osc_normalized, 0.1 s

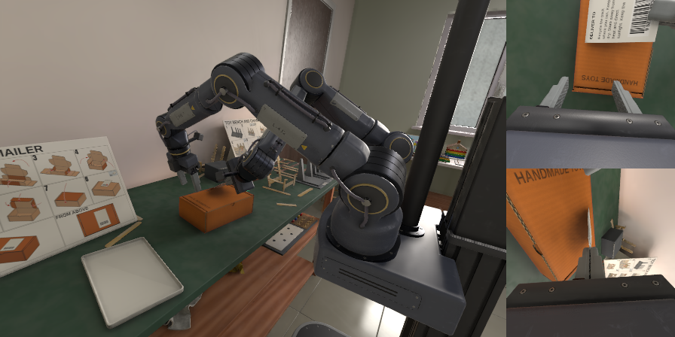R 518 53 140, 73 -41 -55, 56 -11 82, 0. L 614 145 129, -5 -31 -95, -99 16 0, 70. Base. Camera 31 728 461, 48 -82 -30, -85 -53 9

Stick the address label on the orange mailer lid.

[-0.015, 0.002, -0.053, 0.000, 0.000, 0.000, 1.00, 0.000, 0.000, 0.000, 0.000, 0.000, 0.000, -0.27, 0.000, 0.000, 0.000]
